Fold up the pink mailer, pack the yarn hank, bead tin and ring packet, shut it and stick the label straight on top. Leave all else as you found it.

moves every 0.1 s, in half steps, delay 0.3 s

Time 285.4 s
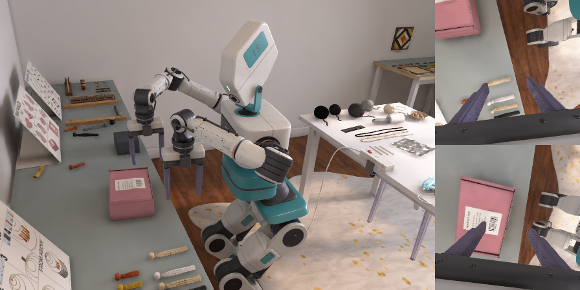C527 R438682574499600500593501536098e456620649 L478679505500600500596500527088e542625467

R500500500502500499500
hold
hold
hold
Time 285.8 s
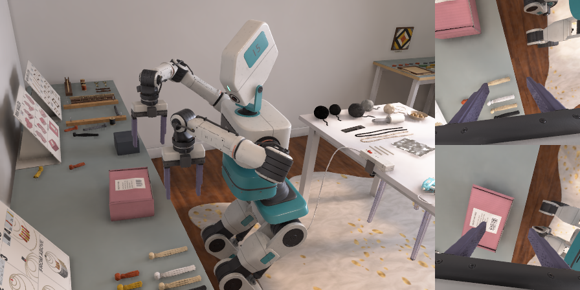C527 R438672579495600498590505542098e458617653 L478679505500600500596500527088e542625467

hold
hold
hold
hold
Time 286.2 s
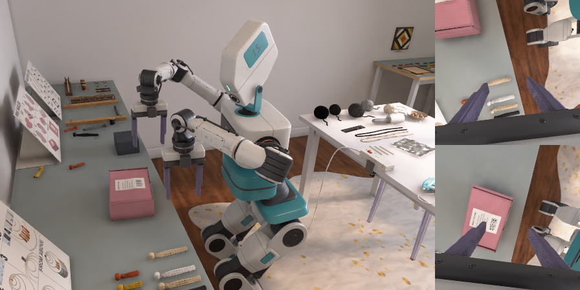C527 R438672579495600499590505542098e458617652 L478679505500600500596500527088e542625467

hold
hold
hold
hold
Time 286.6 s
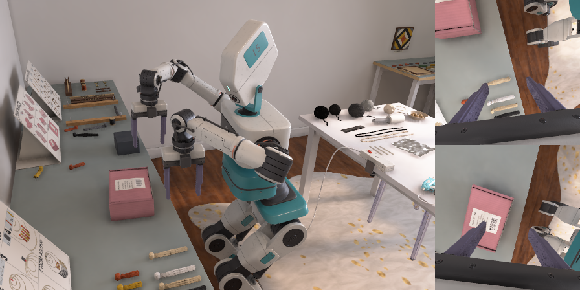C527 R438672579495600499591505542098e458617652 L478679505500600500596500527088e542625467

hold
hold
hold
hold
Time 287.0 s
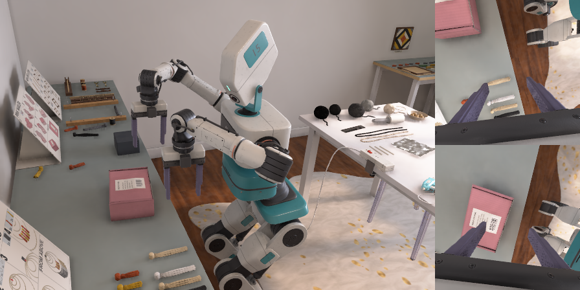C527 R438672579495600499591505542098e458617652 L478679505500600500596500527088e542625467

done
